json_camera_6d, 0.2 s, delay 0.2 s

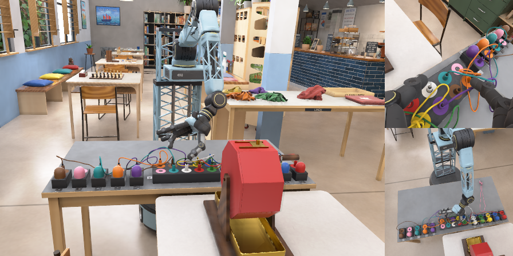R -47 92 1287, -55 77 -31, -80 -39 46, 82, tips 0 -53 176, 30 125 156, 0 52 178, -30 124 157. Base. Camera 614, 4 -95 -31
{"arm": {"position": [-0.047, 0.092, 1.287], "rotation": [-0.234, -0.501, -0.833, -0.801, -0.386, 0.457], "gripper": 0.082, "thumb": [0.000, -0.053, 0.176], "index": [0.030, 0.125, 0.156], "middle": [0.000, 0.052, 0.178], "ring": [-0.030, 0.124, 0.157]}, "base": [0.000, 0.000, 0.000]}

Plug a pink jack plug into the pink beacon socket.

{"arm": {"position": [0.000, 0.046, 1.329], "rotation": [-0.172, -0.406, -0.897, -0.882, -0.343, 0.324], "gripper": 0.076, "thumb": [0.000, -0.051, 0.176], "index": [0.030, 0.124, 0.156], "middle": [0.000, 0.048, 0.178], "ring": [-0.030, 0.124, 0.157]}, "base": [0.000, 0.000, 0.000]}
